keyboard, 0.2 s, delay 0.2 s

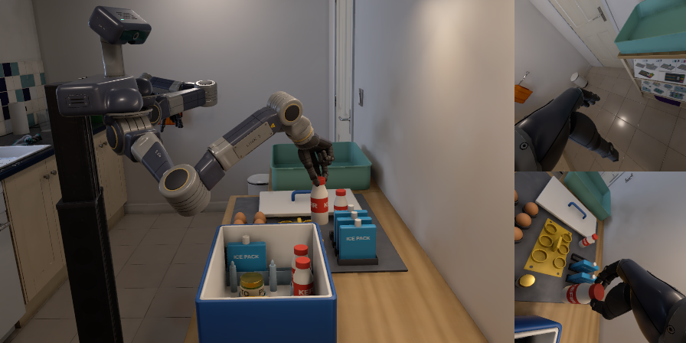R 148 346 1156, 27 96 -12, 42 0 91, 25, tips 15 26 124, 23 68 125, 6 65 125, -9 41 57, -21 41 52. L -403 339 2037, 0 100 0, -58 0 -81, 96, tips 15 12 123, 21 -106 124, 4 -106 125, -13 -107 122, -28 -104 102. Base. Camera 612, -1 27 96, 100 4 0

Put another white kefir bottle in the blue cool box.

R> a9 r25 s39 x15 ring 0 1 -1
